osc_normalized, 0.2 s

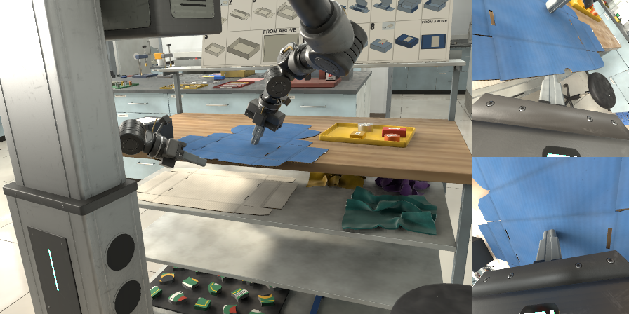R 543 -8 16, 10 44 -89, 3 -90 -44, 0. L 348 63 -5, 67 -57 -47, -47 -82 32, 0. Base. Camera -507 -583 331, 81 50 -29, 51 -86 -5

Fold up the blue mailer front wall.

[0.000, 0.000, 0.000, 0.000, 0.000, 0.000, 0.99, 0.071, 0.002, 0.169, 0.000, 0.000, 0.000, 1.00, 0.000, 0.000, 0.000]
